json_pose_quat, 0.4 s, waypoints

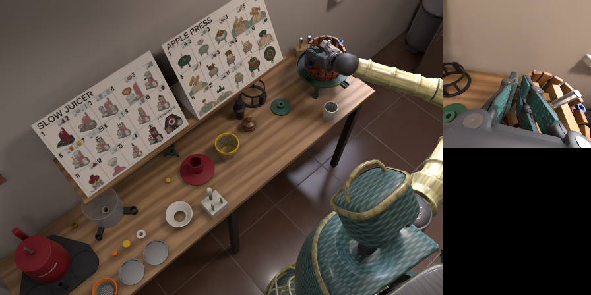R 825 -456 987, 84 -4 -53, -5 -100 1, 9. Base. Camera -47 446 2323, 45 -22 -87, -52 -85 -5
{"arm": {"position": [0.825, -0.456, 0.987], "rotation": [0.015, 0.876, -0.018, 0.483], "gripper": 0.009}, "base": [0.000, 0.000, 0.000]}

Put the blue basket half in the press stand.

{"arm": {"position": [0.823, -0.457, 0.978], "rotation": [0.018, 0.875, -0.017, 0.484], "gripper": 0.000}, "base": [0.000, 0.000, -0.001]}
